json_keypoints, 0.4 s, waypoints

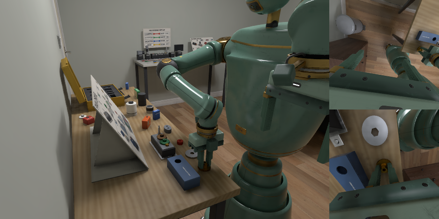R 361 65 19, 0 1 -100, -100 -1 0, 20. L 369 347 275, 0 0 -100, 0 -100 0, 110. Base. Camera 717 570 476, -35 -86 -38, -92 38 -1
{"right": {"points": [361.5, 63.9, 139.5, 381.4, 64.7, 19.5, 341.2, 64.4, 19.5]}, "left": {"points": [369.4, 347.3, 394.7, 369.5, 282.3, 274.7, 369.3, 412.3, 274.7]}, "base": [0.0, 0.0, 0.000]}

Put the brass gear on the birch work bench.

{"right": {"points": [361.3, 64.0, 139.3, 387.1, 64.9, 19.3, 335.3, 64.4, 19.3]}, "left": {"points": [369.3, 347.0, 394.7, 369.5, 282.1, 274.7, 369.3, 412.1, 274.7]}, "base": [0.0, 0.1, 0.000]}
